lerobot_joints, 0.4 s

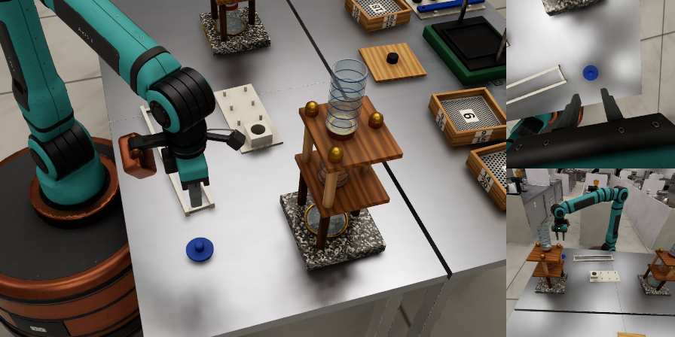R joints 80 -3 107 0 76 121, 159 -551 203, 0 0 -100, -36 -93 0, 38. Base. Camera -143 -1150 1008, 39 54 -75, 81 -59 0
{"j1.pos": 80.0, "j2.pos": -3.0, "j3.pos": 106.9, "j4.pos": 0.2, "j5.pos": 75.8, "j6.pos": 120.9, "grip.pos": 34, "forward.pos": 0.0, "left.pos": 0.0, "turn_left.pos": 0.0}

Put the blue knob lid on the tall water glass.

{"j1.pos": 80.2, "j2.pos": -0.3, "j3.pos": 116.0, "j4.pos": 0.1, "j5.pos": 64.1, "j6.pos": 120.2, "grip.pos": 34, "forward.pos": 0.1, "left.pos": -0.1, "turn_left.pos": 0.0}
